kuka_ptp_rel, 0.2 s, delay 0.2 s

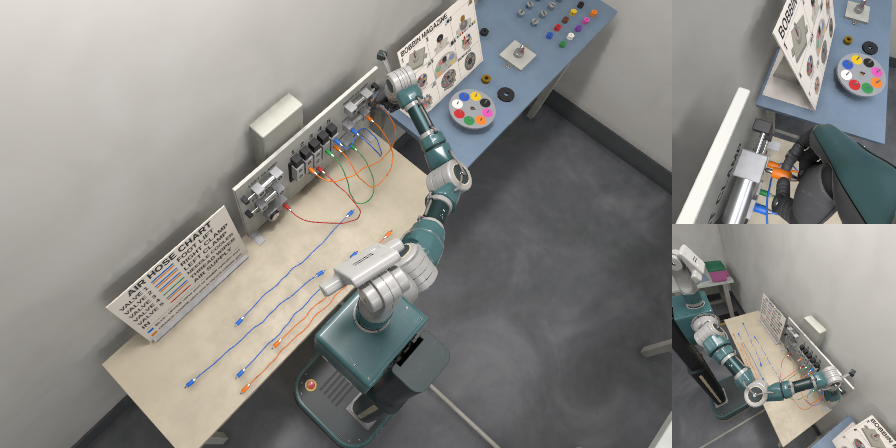R joints 35 67 -11 65 56 -87 88, 528 -610 281, 39 43 -81, -10 -86 -50, 1, tips 17 35 106, 18 57 108, 6 45 63, -10 43 56, -22 42 51. Torso joints 784. Base. Camera -30 269 1702, 23 -31 -92, -73 -68 4

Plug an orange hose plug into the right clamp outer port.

PTP_REL {A1 0.12, A2 -0.10, A3 -0.02, A4 -0.11, A5 -0.12, A6 -0.03, A7 -0.05}
GRIP(0.3)
SET_index({index_x 0.9, index_y -1.6, index_z -1.7})
SET_base({forward -0.2, left 0.0, turn_left -0.06})
